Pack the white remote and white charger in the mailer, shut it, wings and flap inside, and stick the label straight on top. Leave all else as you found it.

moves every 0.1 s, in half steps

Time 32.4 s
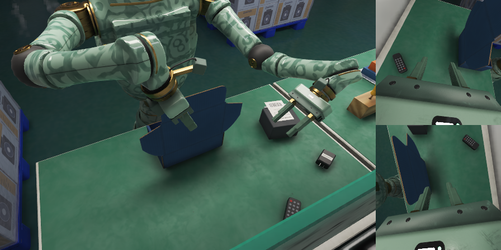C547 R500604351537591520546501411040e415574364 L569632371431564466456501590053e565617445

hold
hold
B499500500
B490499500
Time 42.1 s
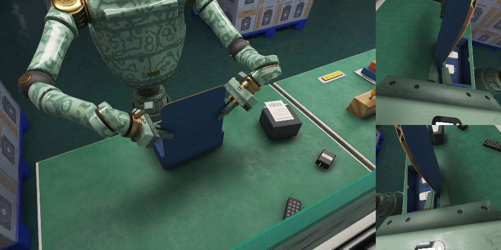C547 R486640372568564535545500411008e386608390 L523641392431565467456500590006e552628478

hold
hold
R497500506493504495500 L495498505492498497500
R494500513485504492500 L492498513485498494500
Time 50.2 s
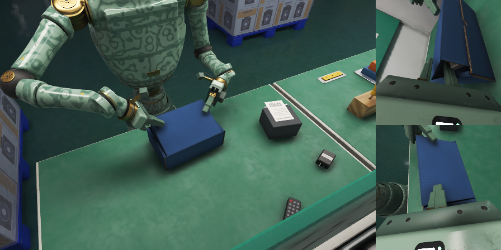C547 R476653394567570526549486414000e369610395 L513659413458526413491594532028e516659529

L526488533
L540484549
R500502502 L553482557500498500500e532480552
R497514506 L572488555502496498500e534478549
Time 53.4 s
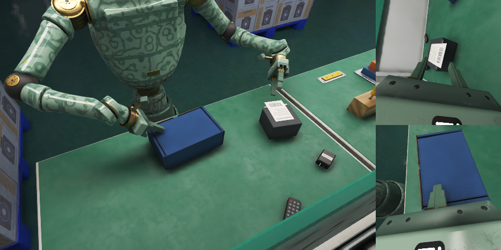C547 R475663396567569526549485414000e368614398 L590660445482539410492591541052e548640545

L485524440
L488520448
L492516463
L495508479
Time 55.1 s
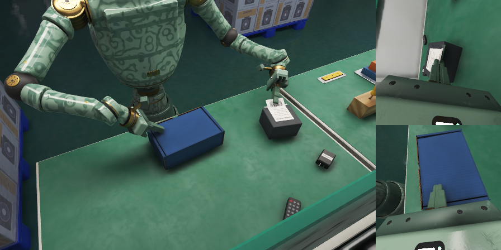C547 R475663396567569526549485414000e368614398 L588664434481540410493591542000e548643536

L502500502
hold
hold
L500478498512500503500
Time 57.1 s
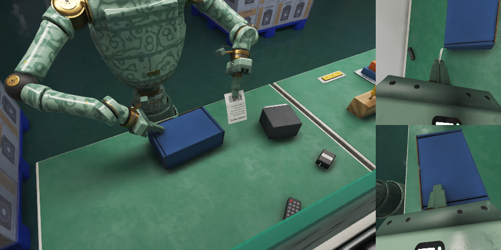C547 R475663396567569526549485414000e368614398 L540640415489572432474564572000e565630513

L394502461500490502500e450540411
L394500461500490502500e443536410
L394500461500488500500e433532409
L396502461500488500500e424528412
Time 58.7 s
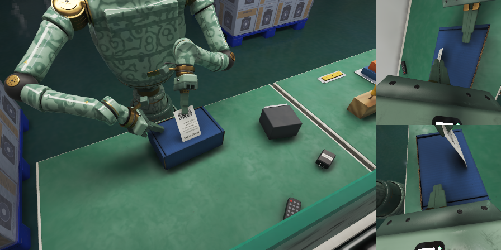C547 R475663396567569526549485414000e368614398 L495647400499572431463564567000e538644484

R498484500 L484544528
R504462500 L485546524
R531448496 L490546519
R558452489 L494544513
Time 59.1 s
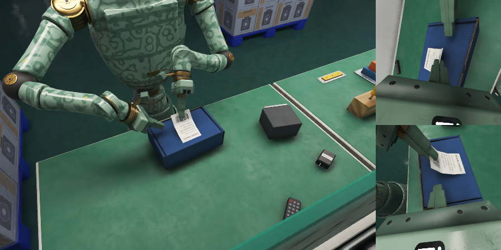C547 R477657396567570526549486414000e370612396 L492657405499572431463564567000e538647491

R583468484 L497528506
R593486483500502500500
R587508484
R568524488
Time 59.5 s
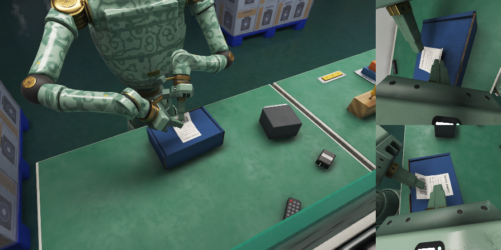C547 R495654392567570526548486414000e387612392 L492660406499572431463564567000e538648493

R537538492
R512548497
R500544500
R498530502 L500500502500498500514
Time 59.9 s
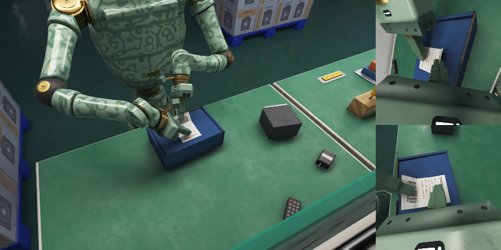C547 R500661392567570526548486414000e393617394 L492660406499572431463564567000e538648493

hold
R498512502 L500500500
hold
hold
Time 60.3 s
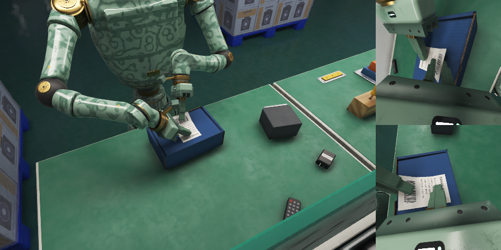C547 R500662392568569526548485413000e393617394 L492660406499572431462564567014e538648493

hold
L500496502
R498512500 L500482516
L504466533
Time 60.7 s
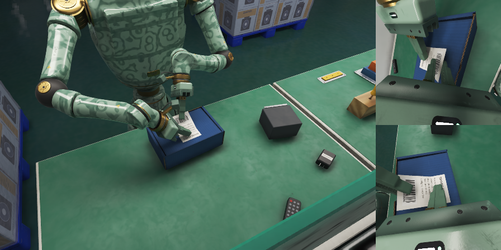C547 R500662392568569526548485413000e393617394 L492659407499572431462564567014e538648493

L512454546502502502500
R498510502 L526454548505504507500
R498498500 L556466537508506515500
R497488506 L585476529511508522540
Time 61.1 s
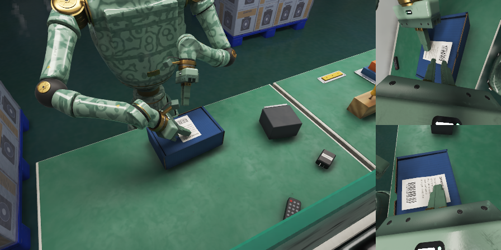C547 R499662392567569526548486413000e392617394 L498650416493574433461560570014e544646498

R486486531 L602478525513508526540
R471494553 L603478527515510526540
R473512543 L602478527515510526540
R488524517 L598476524513510526526e557440561
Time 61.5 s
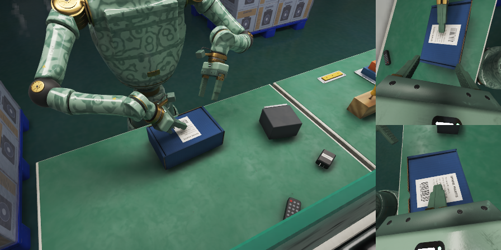C547 R496662399567570525548485413000e387617394 L519646422475578442456544578094e563633512

R500520502 L584480518509508521500
R500510500 L565486514508506517500
R500498500 L535492508
R496488503
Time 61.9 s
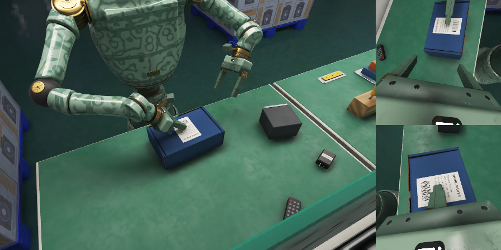C547 R496663399567569525548485413000e387618395 L533642425463577448454534582100e569625519

R484486528
R471494553 L498500502500500500500
R477512543
R490524517
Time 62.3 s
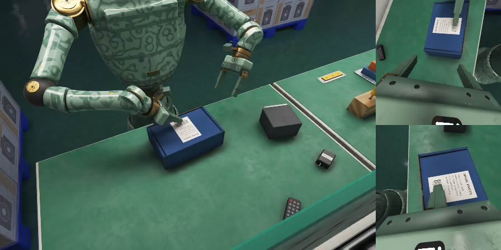C547 R491662407567570525548485413000e382618395 L533642425463577448455534582100e569625520

R500520502
hold
hold
L500500498
R498512500
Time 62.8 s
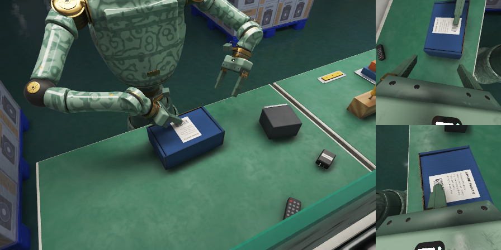C547 R492663407568569525548485413000e382619396 L533642425463577448454534582100e569625520

hold
R498510502
R500494502
R496474498
R485454490
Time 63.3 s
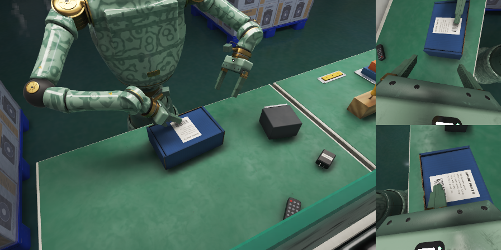C547 R491661407567570526548486413000e382617395 L533643425463577448454534582100e569625519

R466450482500500502540
R447454471500500500540
R432458461500500500540
R423458456502500500540
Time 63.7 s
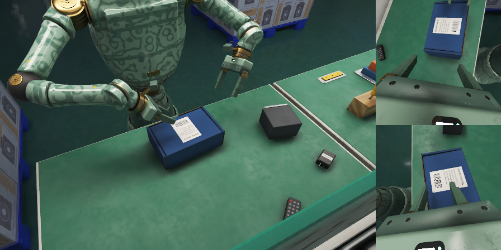C547 R481651401567570525548486413058e372611395 L533642425463577448454534582100e569625519

R423458458502500500540
R425460458500498500519
R426462461
R438468466
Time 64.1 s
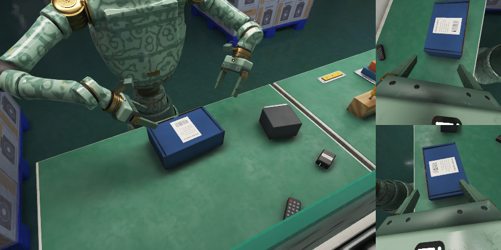C547 R464643392567570525548486413100e358603398 L533642425463577448454534582100e569625519

R457476477
R477486487
hold
hold
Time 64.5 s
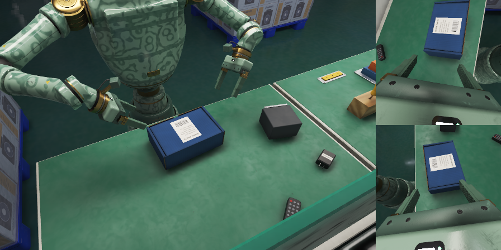C547 R458639389567570526548486414100e354600400 L533642425463577448454534582100e569625519

hold
R500500500
hold
R500502500
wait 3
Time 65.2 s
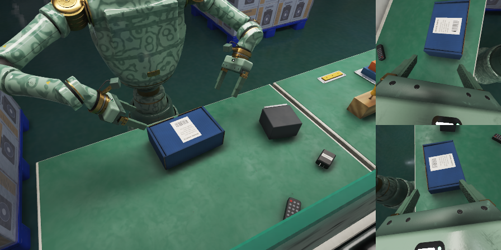C547 R458640389566570526548486414100e354601400 L533642425463577448454534582100e569625519

hold
hold
hold
hold
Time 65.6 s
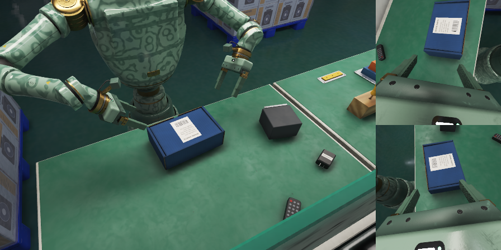C547 R459640389566570526548486414100e354601400 L533642425463577448454534582100e569625519

hold
hold
hold
hold
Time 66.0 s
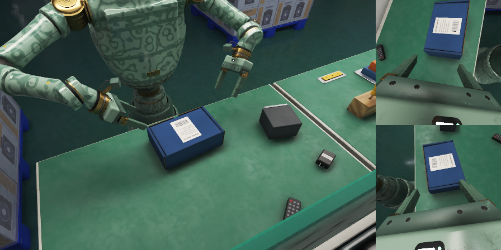C547 R459640389566570526548486414100e354601400 L533642425463577448454534582100e569625519

done
